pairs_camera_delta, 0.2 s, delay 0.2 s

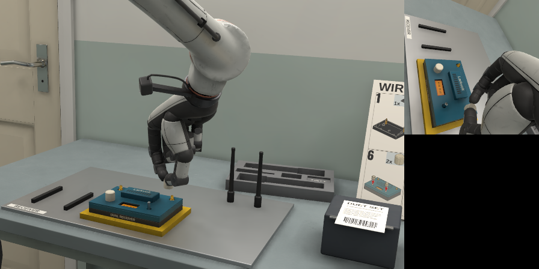R -62 91 931, -3 97 23, -45 -22 87, 2, tips 24 50 155, 25 83 157, 9 64 89, -14 61 80, -31 60 72. Base. Camera 396, 4 -97 -24

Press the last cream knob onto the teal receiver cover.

position x=-36 y=+18 z=-14 rotation rx=-0.3 ry=-0.2 rz=+0.4 grip=-2 thumb thumb_x=+1 thumb_y=+10 thumb_z=-4 index index_x=+1 index_y=-8 index_z=-4 middle middle_x=+0 middle_y=+0 middle_z=+0 ring ring_x=+0 ring_y=+0 ring_z=+0 little little_x=+1 little_y=+0 little_z=+0 | base forward=+0 left=+0 turn_left=+0.0
